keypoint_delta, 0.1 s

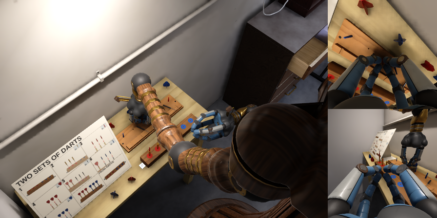R 188 1321 740, -94 2 -34, -23 71 67, 15, tips 0 -17 179, 17 0 179, 0 17 179, -17 0 179. L -58 1381 835, 0 100 0, -63 0 77, 13, tips 0 16 179, 17 0 179, 0 -16 179, -16 0 179. Base. Camera 1431, 3 84 54, 100 -3 0

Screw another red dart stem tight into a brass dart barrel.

R500500500501497497499503503i500500500m500500500r500500500 L500500500506500493495500507t500495500i495500500m500505500r506500499 B500500500
